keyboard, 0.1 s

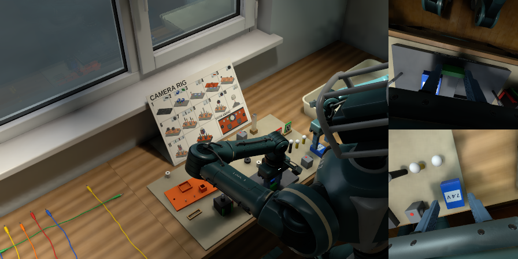R 437 1125 1191, 0 100 0, 82 0 57, 56. L 219 1133 986, 0 100 1, -79 1 -61, 43. Base. Camera 1188, -3 65 76, 100 5 0

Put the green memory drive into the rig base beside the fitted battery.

L> f2 x8
